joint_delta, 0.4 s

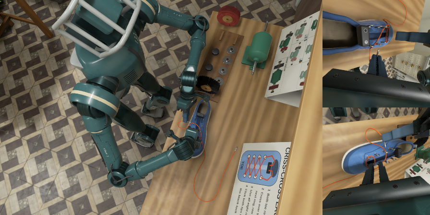R joints 30 41 -26 112 -104 92 -136, 427 -164 126, 7 51 -86, -1 86 51, 14. L joints 56 21 -77 112 -123 64 74, 367 -98 105, 11 -60 -79, -22 -79 57, 3. Torso joints 408. Base. Camera 471 -415 1252, -19 28 -94, 94 32 -10

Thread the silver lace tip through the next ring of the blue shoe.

R543487447454452562490497 L501500501500501500500497 B500500500
